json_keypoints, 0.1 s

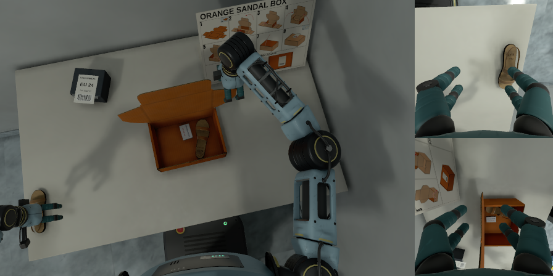R 595 -150 265, 0 0 -100, -99 -11 0, 56, tips 19 -36 131, 19 36 132, -19 37 131, -19 -36 131. L 285 503 116, 1 -1 -100, -5 100 -1, 80, tips 19 48 131, 19 -48 131, -19 -48 131, -19 48 131. Base. Camera 251 -38 1118, 22 -3 -98, -13 -99 0
{"right": {"points": [595.1, -150.4, 384.9, 632.6, -146.3, 264.8, 557.2, -154.5, 264.9], "thumb": [18.6, -35.9, 131.1], "index": [18.6, 36.2, 131.5], "middle": [-18.6, 36.6, 131.3], "ring": [-18.6, -36.0, 131.3]}, "left": {"points": [284.1, 503.8, 235.6, 282.2, 553.0, 115.3, 287.2, 453.4, 115.9], "thumb": [19.0, 47.9, 131.3], "index": [18.6, -48.0, 131.1], "middle": [-18.6, -47.7, 131.4], "ring": [-18.6, 47.8, 130.7]}, "base": [0.0, 0.0, 0.000]}

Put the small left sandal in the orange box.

{"right": {"points": [595.3, -150.5, 384.7, 632.9, -146.5, 264.7, 557.3, -154.7, 264.8], "thumb": [18.6, -35.7, 131.1], "index": [18.6, 35.8, 131.5], "middle": [-18.6, 36.4, 131.3], "ring": [-18.6, -35.6, 131.3]}, "left": {"points": [257.7, 558.8, 232.6, 254.1, 608.9, 112.7, 262.6, 509.3, 112.5], "index": [18.6, -48.6, 130.8], "middle": [-18.6, -47.6, 131.4], "ring": [-18.6, 48.1, 130.7]}}
